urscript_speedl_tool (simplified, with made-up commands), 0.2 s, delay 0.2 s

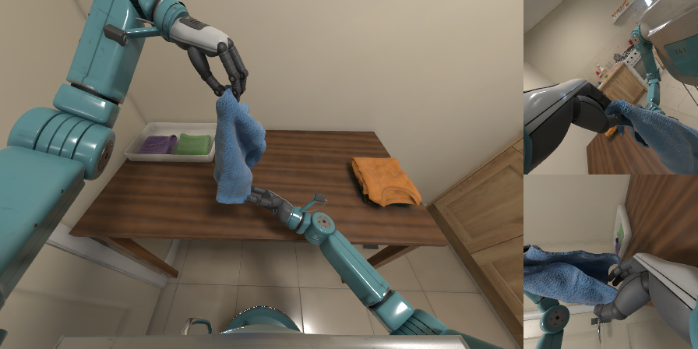R -40 387 273, -80 -58 -13, -45 44 78, 52, tips 15 13 124, 21 80 125, 4 81 125. L -64 160 354, 32 94 -12, -88 34 32, 0, tips 20 -42 123, 20 -61 125, 4 -55 124. Base. Head 0 49. Camera 1353, 0 75 66, 100 0 0

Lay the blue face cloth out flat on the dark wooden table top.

right: speedl(in_tool([0.000, 0.000, 0.000, 0.00, 0.00, 0.00]), a=5)
right: rq_move(133)
right: set_thumb([0.000, 0.032, 0.000])
right: set_index([0.000, -0.016, 0.000])
right: set_middle([0.000, -0.009, 0.000])
left: speedl(in_tool([0.000, 0.000, 0.000, 0.00, 0.00, 0.00]), a=5)
left: rq_move(255)
left: set_thumb([0.000, 0.000, 0.000])
left: set_index([0.000, 0.000, 0.000])
left: set_middle([0.000, 0.000, 0.000])
set_base([0.000, 0.000, 0.00])
set_head([0.00, 0.00])
